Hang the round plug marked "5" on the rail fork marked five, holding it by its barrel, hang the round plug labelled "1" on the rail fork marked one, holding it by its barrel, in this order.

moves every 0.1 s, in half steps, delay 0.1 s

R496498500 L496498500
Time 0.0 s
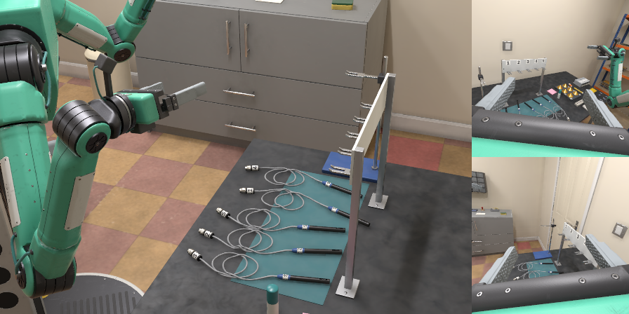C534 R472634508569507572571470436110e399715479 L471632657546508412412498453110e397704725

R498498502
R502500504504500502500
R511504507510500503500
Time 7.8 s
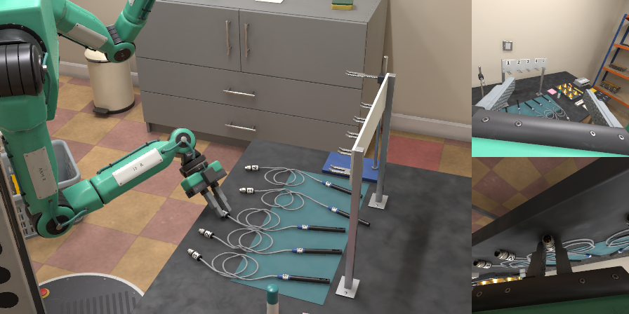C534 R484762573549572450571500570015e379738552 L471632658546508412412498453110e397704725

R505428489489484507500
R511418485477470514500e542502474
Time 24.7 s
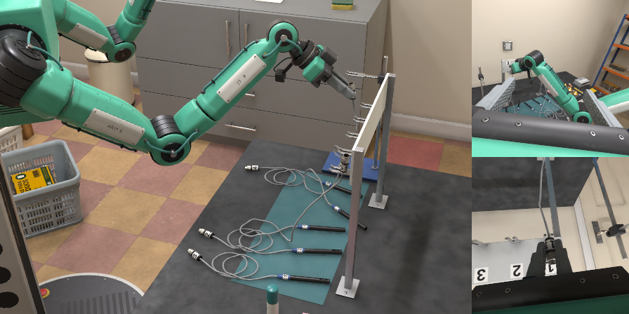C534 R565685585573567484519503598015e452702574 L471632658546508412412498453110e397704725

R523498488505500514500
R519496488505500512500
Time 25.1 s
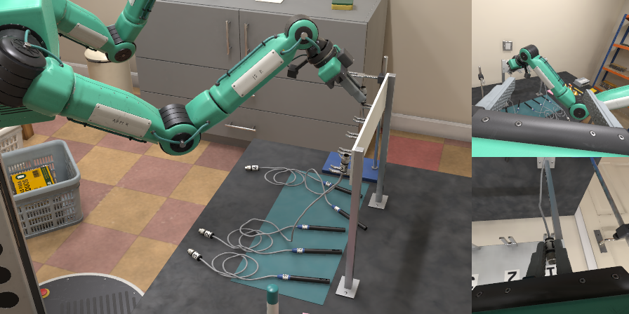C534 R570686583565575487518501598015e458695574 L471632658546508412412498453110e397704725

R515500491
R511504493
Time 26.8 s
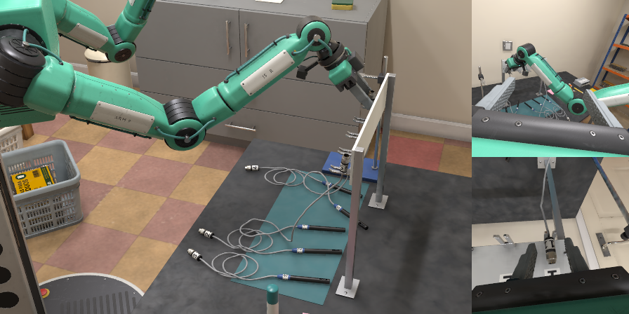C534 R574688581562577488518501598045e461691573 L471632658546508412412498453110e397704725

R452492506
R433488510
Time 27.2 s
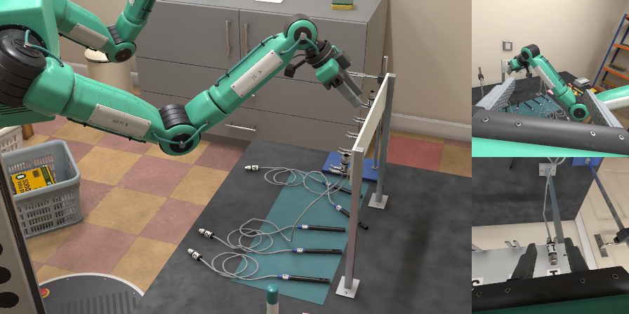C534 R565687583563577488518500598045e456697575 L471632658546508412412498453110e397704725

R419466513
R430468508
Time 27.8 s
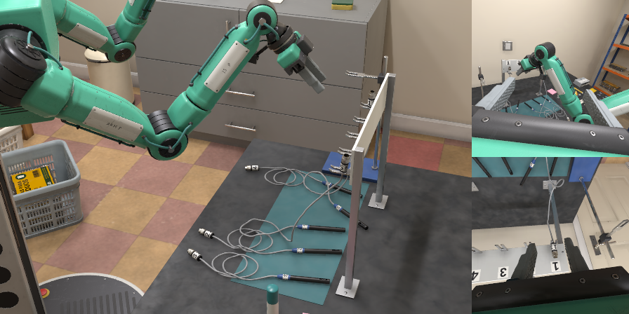C534 R545678587563577488518500598045e449703580 L471632658546508412412498453110e397704725

hold
hold
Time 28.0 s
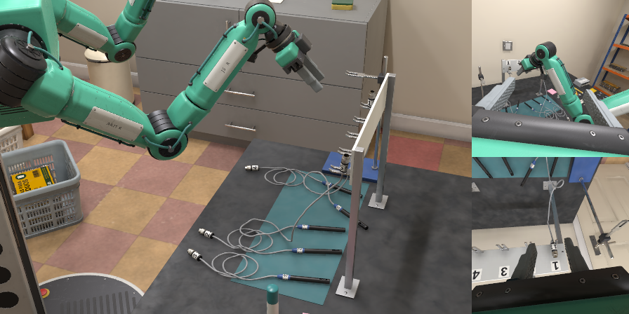C534 R545678587563577488518501598045e448703580 L471632658546508412412498453110e397704725

hold
hold
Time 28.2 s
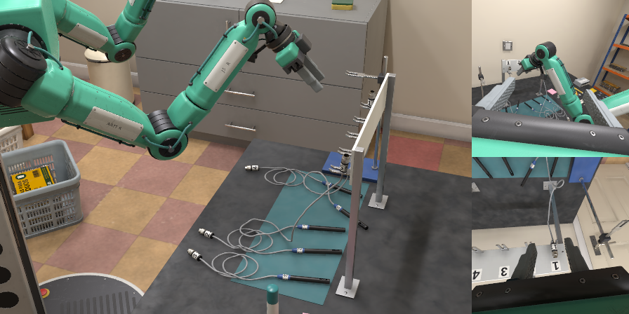C534 R545678587562577488518501598045e448703580 L471632658546508412412498453110e397704725

hold
hold
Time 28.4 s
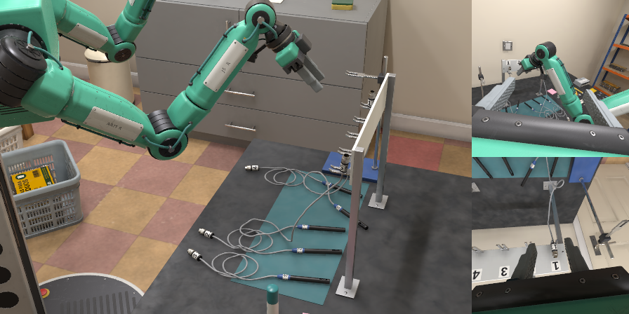C534 R545678587562577488518501598045e448703580 L471632658546508412412498453110e397704725

hold
hold
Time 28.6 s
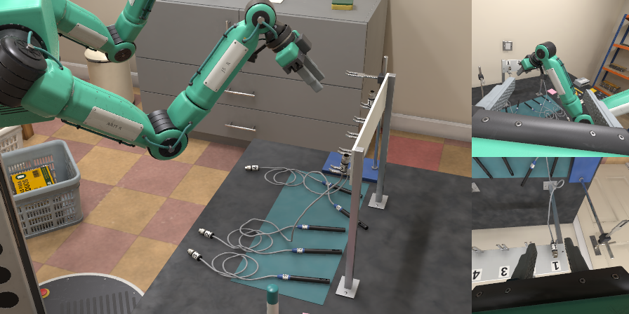C534 R545678587562577488518501598045e449703580 L471632658546508412412498453110e397704725

done
